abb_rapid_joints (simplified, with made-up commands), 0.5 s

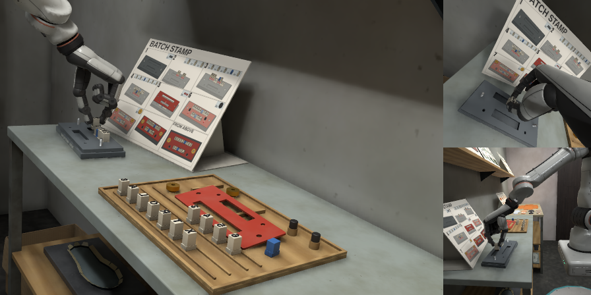R joints -26 -7 129 -47 36 50, 525 172 67, 0 0 -100, 100 -9 0, 0, tips 30 48 176, 29 82 177, 7 58 91, -14 54 83, -30 53 77. Torso joints 365. Base. Camera 15 -1037 388, 58 76 -27, 81 -58 12
MoveAbsJ [-26.1,-6.7,128.6,-46.8,35.7,50.4], v10, fine, tool0;
g_MoveTo 0.1;
Set_thumb [29.8,48.4,175.9];
Set_index [29.5,82.1,177.1];
Set_middle [7.3,57.5,90.8];
Set_ring [-13.6,53.5,83.2];
Set_little [-30.2,53.3,77.5];
Set_torso [365.0];
Set_base [0.0,0.0,0.0];

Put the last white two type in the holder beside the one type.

MoveAbsJ [-25.6,-6.7,129.3,-45.9,33.4,48.1], v10, fine, tool0;
g_MoveTo 0.0;
Set_thumb [30.4,53.3,174.5];
Set_index [29.2,77.2,175.5];
Set_middle [7.4,57.6,90.8];
Set_ring [-13.7,53.6,83.1];
Set_little [-29.3,53.2,78.2];
Set_base [0.1,0.0,0.0];
